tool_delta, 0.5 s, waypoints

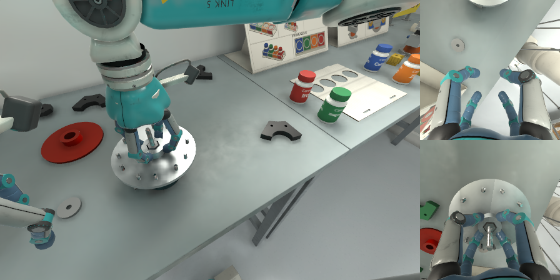R -99 245 216, 0 100 0, -18 0 -98, 31, tips 0 -22 122, 23 0 122, 0 22 122, -23 0 122. L -198 202 46, 0 100 0, 97 0 25, 50, tips 0 31 123, 32 0 123, 0 -32 123, -31 0 123. Base. Head -29 47. Camera 331, 0 73 68, 100 0 0

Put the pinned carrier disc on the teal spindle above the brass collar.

R500500516500500500485t500512494i477500489m500478489r523500489 L500500500500500500501t500500500i500500500m500501500r500500500 B500500500
